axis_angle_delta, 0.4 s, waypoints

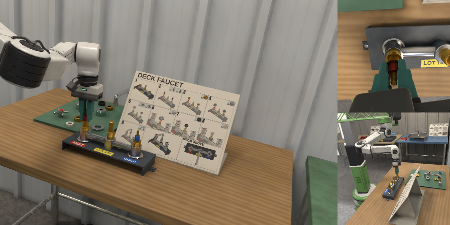R 455 -350 128, 1 0 -100, -13 -99 0, 16. Base. Camera -639 -658 606, 94 2 -35, 7 -99 14

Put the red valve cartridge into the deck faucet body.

position: 0.0 0.0 -1.1; gripper: 0.0
base: 0.0 0.0 0.0
